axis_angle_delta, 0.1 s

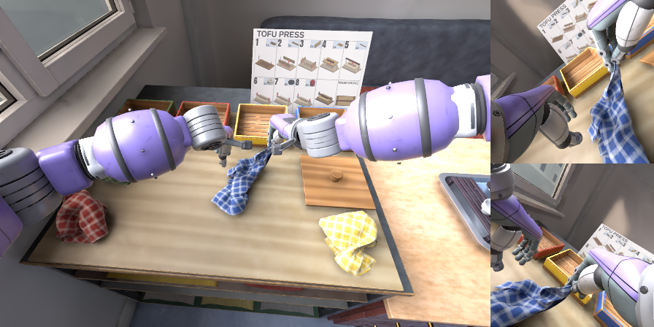R 605 -76 112, 23 15 -96, 94 23 26, 0, tips 11 52 122, 21 47 124, 3 53 128, -13 47 122. L 584 60 79, 0 4 -100, -100 8 0, 29, tips 15 -25 124, 21 -69 125, 4 -69 125, -12 -69 122. Base. Head 0 50. Camera 172 0 540, 64 0 -77, 0 -100 0

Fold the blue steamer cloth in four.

right position: 0.0 0.0 0.0; rotation: 0.48 -0.11 0.87 0.1; thumb: 0.9 3.5 -2.2; index: -0.4 -2.4 -1.3; middle: 0.3 -1.9 -1.1
left position: 0.1 -0.6 -1.5; gripper: 2.9; thumb: 0.0 -0.1 0.0; index: 0.0 0.1 0.0; middle: 0.0 0.0 0.1; ring: 0.0 0.1 0.0
head: -0.1 0.0
